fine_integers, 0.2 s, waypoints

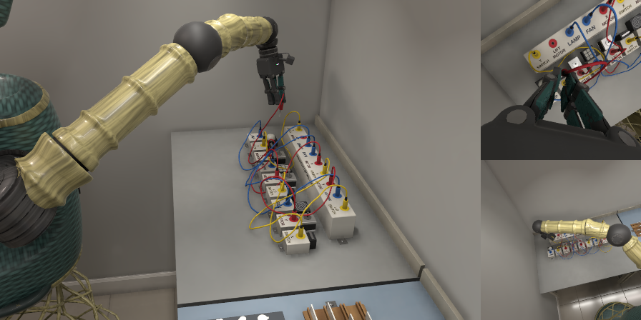R 887 197 210, 11 -25 -96, -91 -42 1, 12. Base. Camera 175 -1055 810, 36 78 -51, 91 -41 1
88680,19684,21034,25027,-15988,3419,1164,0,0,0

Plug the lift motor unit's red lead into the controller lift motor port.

94946,15265,16862,24462,-15335,4875,0,81,2,-2
